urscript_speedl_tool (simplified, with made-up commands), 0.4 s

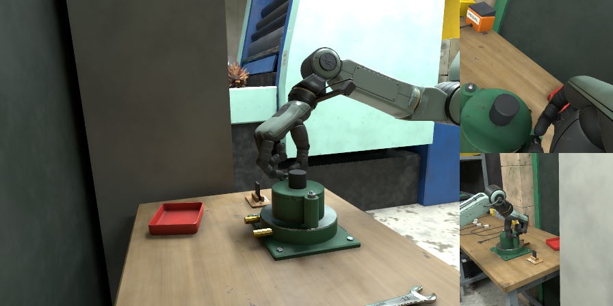R 105 196 632, 4 99 -10, -93 0 -37, 6, tips 22 38 128, 24 71 130, 8 54 76, -14 52 68. Camera 1110, -1 21 98, 100 5 0

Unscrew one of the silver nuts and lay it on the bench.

speedl(in_tool([-0.001, -0.004, 0.000, -0.13, 0.00, 1.30]), a=5)
rq_move(236)
set_thumb([0.000, 0.003, 0.002])
set_index([-0.001, 0.003, 0.000])
set_middle([0.000, 0.000, 0.018])
set_ring([0.000, -0.003, 0.016])
